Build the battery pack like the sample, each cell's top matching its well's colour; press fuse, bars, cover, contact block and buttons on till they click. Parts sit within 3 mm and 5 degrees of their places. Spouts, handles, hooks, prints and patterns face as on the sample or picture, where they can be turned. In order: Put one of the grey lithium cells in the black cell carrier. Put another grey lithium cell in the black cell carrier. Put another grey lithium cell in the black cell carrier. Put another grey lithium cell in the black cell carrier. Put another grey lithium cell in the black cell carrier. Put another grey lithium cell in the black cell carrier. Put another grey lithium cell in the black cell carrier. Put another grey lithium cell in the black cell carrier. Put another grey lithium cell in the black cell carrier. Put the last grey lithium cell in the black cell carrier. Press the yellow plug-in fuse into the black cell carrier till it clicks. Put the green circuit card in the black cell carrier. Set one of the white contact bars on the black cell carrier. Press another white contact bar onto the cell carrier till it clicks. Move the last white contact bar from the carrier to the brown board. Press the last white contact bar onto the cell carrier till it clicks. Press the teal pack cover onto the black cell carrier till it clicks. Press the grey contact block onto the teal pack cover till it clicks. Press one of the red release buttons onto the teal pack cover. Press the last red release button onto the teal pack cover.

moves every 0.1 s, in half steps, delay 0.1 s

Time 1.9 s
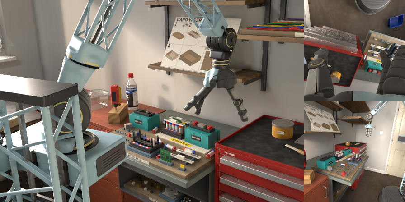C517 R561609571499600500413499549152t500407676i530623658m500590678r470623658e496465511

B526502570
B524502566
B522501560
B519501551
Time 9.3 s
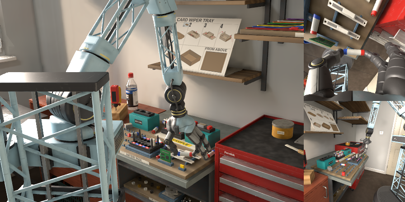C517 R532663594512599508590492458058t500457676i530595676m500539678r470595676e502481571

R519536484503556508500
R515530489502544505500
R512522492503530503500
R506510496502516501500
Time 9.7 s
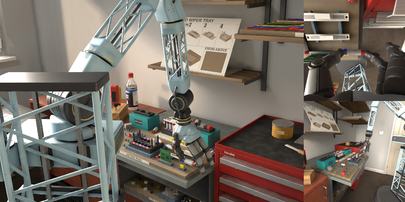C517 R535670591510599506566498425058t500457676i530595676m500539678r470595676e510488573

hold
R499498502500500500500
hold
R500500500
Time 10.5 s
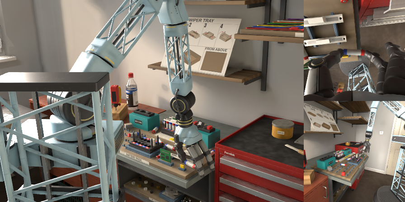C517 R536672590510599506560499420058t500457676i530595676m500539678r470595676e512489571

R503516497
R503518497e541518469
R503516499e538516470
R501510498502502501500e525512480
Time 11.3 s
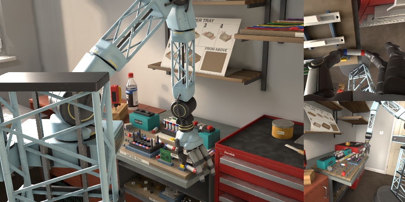C517 R537677590510599506560499420059t500457676i530595676m500540678r470595676e521494566

Rt500499500i500501500r500501500
Rt500498500m500499500
Rt500496500m500502500
Rt500492500i500509495m500507500r500509495
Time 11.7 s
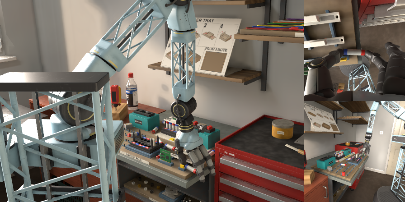C517 R537677590510599506560499420063t500456676i530596676m500542678r470596676e521494565

Rt500491500i500517491m500508500r500517491
Rt500491500i500517490m500505500r500517490
Rt500499500i500522485m500499500r500522485
R500490500t500507500m500494500
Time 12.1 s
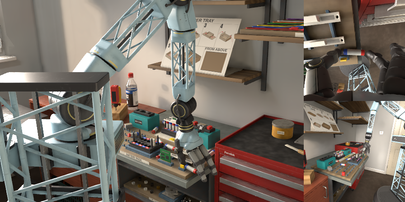C517 R537677590510599506560499420077t500448676i530609668m500549678r470609668e521494565

R500476500t500512500m500490500
R498468499499502502500t500512500m500489500
R498466499t500512500m500488500
R500470500501504503500t500512500m500488500
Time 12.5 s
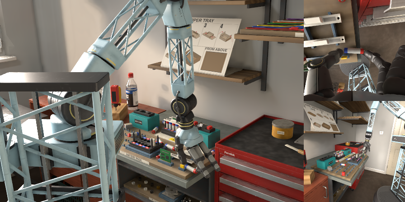C517 R537673589509599506560499420061t500456676i530624657m500540678r470624657e514490570

R501478498501508507500t500512500m500488500
R502482496501512509500t500512500m500495500
R501480503501512509500t500505500m500495500
R501480498501514509500t500505500m500497500
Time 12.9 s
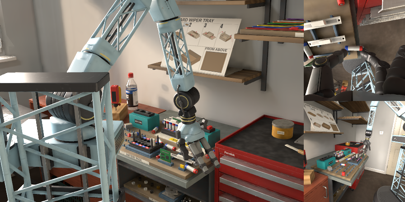C517 R537667589505600507555503416035t500469676i530624657m500527678r470624657e500487581

R506484491503526519500t500503499i500499500m500492498r500499500
R509490493505540530500t500501500i500500499m500498500r500500499
R509500493505546536500t500503500i500500499m500495499r500500499
R510506491506548539500t500501501i500502499m500502501r500502499
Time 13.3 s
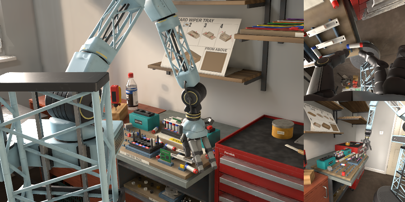C517 R538664589493599509536511408025t500473675i530623658m500522677r470623658e496489587

R509510489506550539500
R511512489507550537500
R508516490508548538500
R508516490508548538500
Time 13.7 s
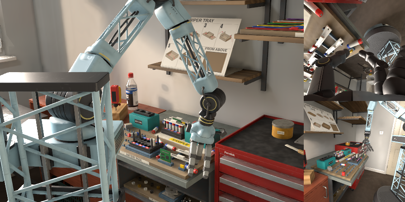C517 R539665587471594519496519402026t500474676i530625656m500523678r470625656e507498587

R509518489508550538500
R508518490507550537500
R506518490507550537500
R506518490509548536500
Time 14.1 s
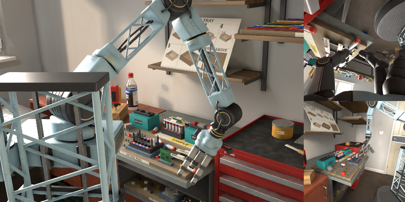C517 R540669585457582537456516412026t500474676i530625657m500524678r470625657e522508582

R505518489508546533500
R506516490508540529500
R502512494505530524500
R502508496504522517500
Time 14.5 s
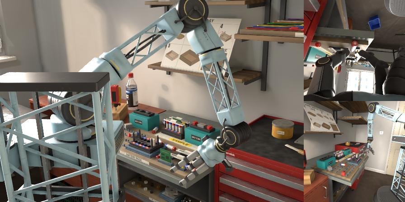C517 R542672584454569556426505433026t500474676i530625657m500524678r470625657e535518573

R502504496501512507500
R499502497501504503500
hold
hold
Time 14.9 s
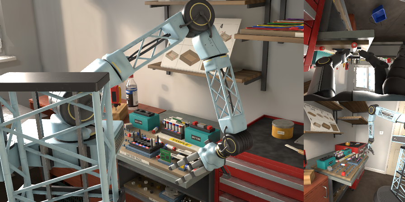C517 R542673583454564562419500441026t500474676i530625657m500524678r470625657e539521570

hold
R499510502
R498520504
R499526502
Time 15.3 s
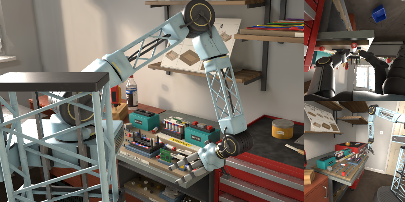C517 R542673583454564562419500441026t500474676i530625657m500524678r470625657e540522570

R499524502t500503500m500498500
R500516500t500506500m500495500
R500508500498500499500
Rt500506500m500495500
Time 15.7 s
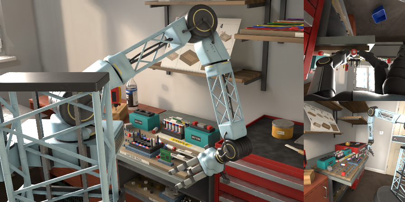C517 R542679584454564562420500441023t500476676i530625657m500522678r470625657e542526570

Rt500506500m500494500
Rt500506500
Rt500506497i500498501m500490496r500498501
Rt500511494i500495505m500480491r500495505
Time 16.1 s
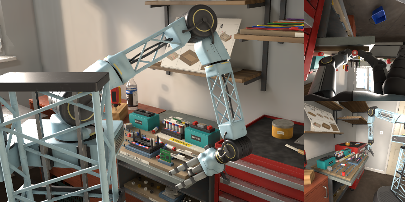C517 R542679584454565561420499441014t500481677i530625657m500519679r470625657e541526571

Rt500516491i500493506m500472486r500493506
R500494500i500492506m500474488r500492506
R500466500501498498500t500517493i500492506r500492506
R497436503503496497500i500492506m500474488r500492506
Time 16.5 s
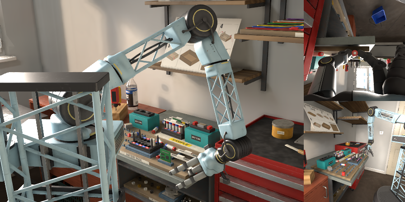C517 R542679584454565561420499441011t500482675i530618662m500517678r470618662e541526571

R490422513508486490500i500492505r500492505
R485422526516474481500i500492505r500492505e455432503
R481434542522464472500i500492505r500492505
R474448548526456467500i500492505r500492505
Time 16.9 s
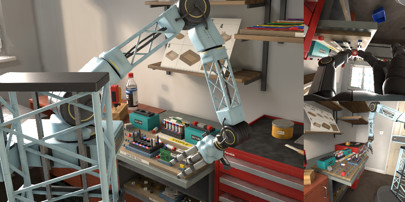C517 R540664587453564561426510433011t500482675i530608669m500517678r470608669e534513570

R473458550530452464500i500492505r500492505
R473464551531452465500
R473470551530452464500
R473472551530452464500
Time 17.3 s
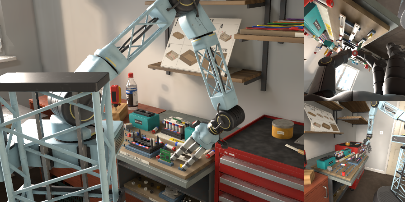C517 R534654597450564558459541419011t500482675i530600675m500517678r470600675e526503571

R470476553531452465500
R470480553531454465500
R470482553532454463500
R467484554532454463500
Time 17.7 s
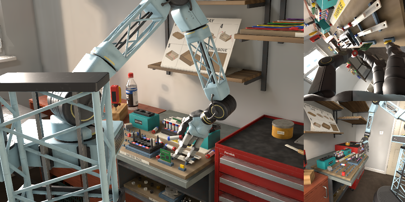C517 R528649608447565554502565424011t500482675i530599675m500517678r470599675e520497572

R463486554531454465500
R462488556531452465500
R462488556532452463500
R460490557532454463500e472484515
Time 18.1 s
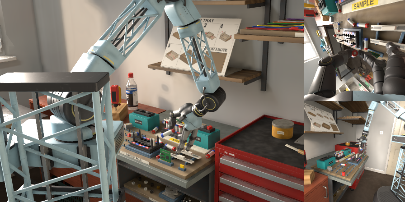C517 R520646620446567551544574450011t500482675i530598675m500517678r470598675e514493573

R460490557531454465500
R461490558531454465500
R462490556534454464500
R465492555534454464500
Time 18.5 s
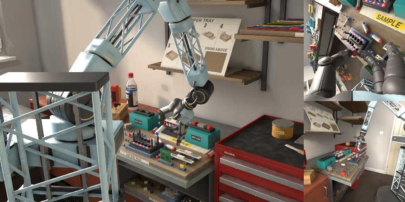C517 R511644632446569548574566489011t500482675i530598675m500517678r470598675e509490576

R467496554532454463500
R473502551530454463500
R475512541530454463500
R476524531530454464500
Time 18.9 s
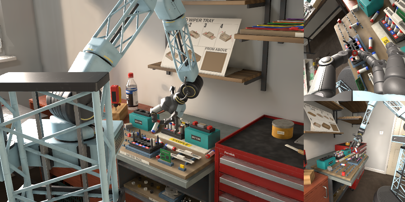C517 R505644644449572547586541531011t500482675i530598675m500517678r470598675e506488577

R477536514527456466500
R478544502524460469500
R479540494517468474500
R483530493512476481500
